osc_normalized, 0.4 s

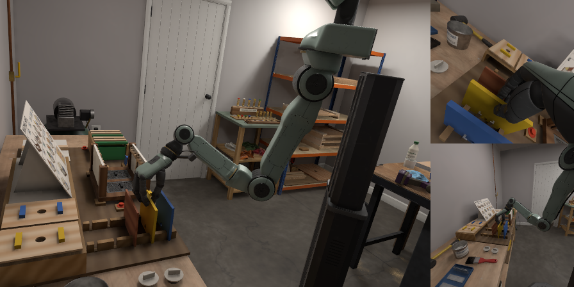R 521 234 138, -6 9 -99, 60 80 3, 4, tips 20 43 149, 28 67 151, 5 66 150, -16 63 147. Base. Camera 51 1105 679, 28 -92 -29, -93 -33 15

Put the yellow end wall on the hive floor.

[0.001, 0.000, 0.083, 0.000, 0.000, 0.000, 1.00, 0.000, 0.000, 0.000, -0.001, -0.007, -0.006, 0.001, -0.008, -0.005, -0.002, -0.014, -0.008, 0.000, 0.000, 0.000]
